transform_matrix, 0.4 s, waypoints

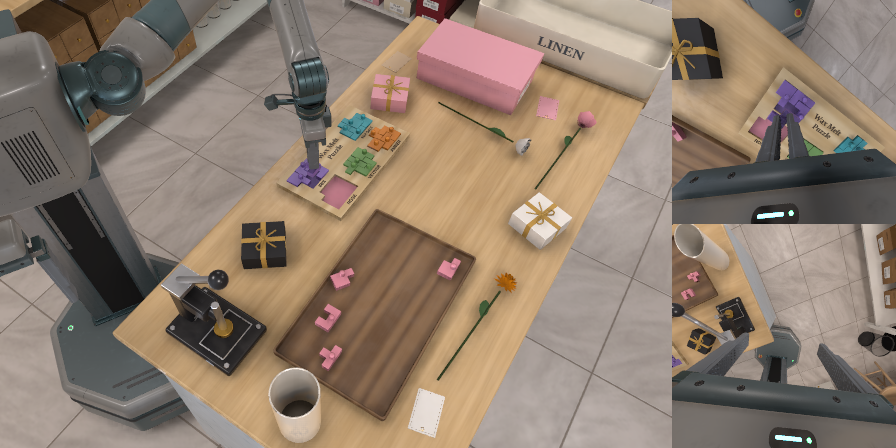R 520 1 402, 0 0 -100, 0 -100 0, 128. L 199 604 93, 0 0 -100, -96 27 0, 12. Base. Camera 1048 244 1142, -51 25 -82, 45 89 0
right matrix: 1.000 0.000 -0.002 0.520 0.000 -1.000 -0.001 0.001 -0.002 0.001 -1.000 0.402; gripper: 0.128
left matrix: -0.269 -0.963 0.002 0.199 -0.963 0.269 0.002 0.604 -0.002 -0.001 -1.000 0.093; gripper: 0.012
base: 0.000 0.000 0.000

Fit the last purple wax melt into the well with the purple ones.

right matrix: 1.000 0.001 -0.001 0.520 0.001 -1.000 0.000 0.002 -0.001 0.000 -1.000 0.402
left matrix: -0.273 -0.962 -0.003 0.194 -0.962 0.273 0.005 0.604 -0.004 0.004 -1.000 0.061; gripper: 0.007
base: 0.000 0.000 -0.001
